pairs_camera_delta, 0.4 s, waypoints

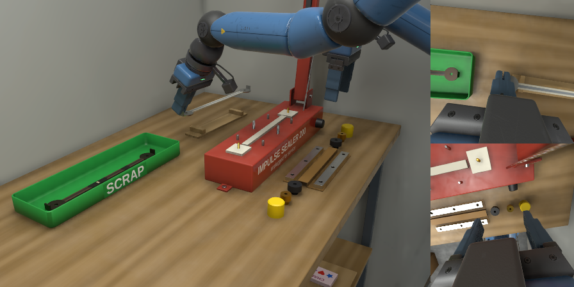R 283 -122 1025, -6 90 44, 53 -34 78, 75. L -86 -88 1064, -39 68 62, 62 -31 72, 2. Camera 428, -1 -92 -40

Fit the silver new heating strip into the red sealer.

R: position x=-1 y=-38 z=-17 | L: position x=-1 y=-38 z=-17 rotation rx=+0.0 ry=+0.0 rz=-0.1 grip=-2
